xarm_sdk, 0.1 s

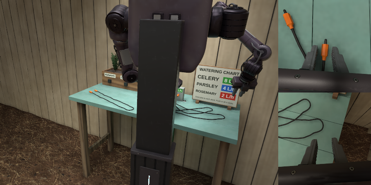R 385 -358 1019, 52 9 -85, 18 -98 0, 28. L 472 93 846, 11 48 -87, 97 -24 0, 28. Base. Camera -768 -128 1394, 90 27 -35, 30 -95 3
right.set_servo_cartesian([385.3, -358.0, 1019.4, 180.0, -31.7, 10.3])
right.set_gripper_position(219)
left.set_servo_cartesian([471.6, 92.8, 845.7, -179.8, -29.4, 76.2])
left.set_gripper_position(220)
base.move(0.0, 0.0, 0.0)

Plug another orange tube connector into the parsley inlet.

right.set_servo_cartesian([385.3, -358.6, 1019.1, 179.9, -31.7, 10.4])
left.set_servo_cartesian([471.5, 95.2, 836.8, -180.0, -29.4, 76.2])
base.move(0.0, 0.2, 0.0)
